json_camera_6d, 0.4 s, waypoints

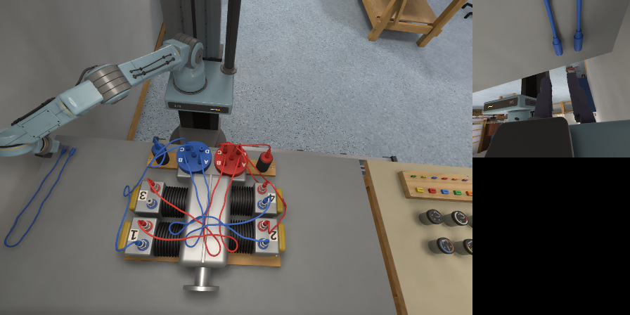R -658 -41 857, 1 3 100, -97 -25 2, 21. Base. Camera 883, 10 -46 -88
{"arm": {"position": [-0.658, -0.041, 0.857], "rotation": [-0.253, 0.967, -0.031, -0.967, -0.253, 0.020], "gripper": 0.021}, "base": [0.000, 0.000, 0.000]}

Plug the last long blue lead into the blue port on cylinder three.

{"arm": {"position": [-0.669, -0.024, 0.885], "rotation": [-0.252, 0.967, -0.023, -0.968, -0.252, 0.014], "gripper": 0.021}, "base": [0.000, 0.000, 0.000]}
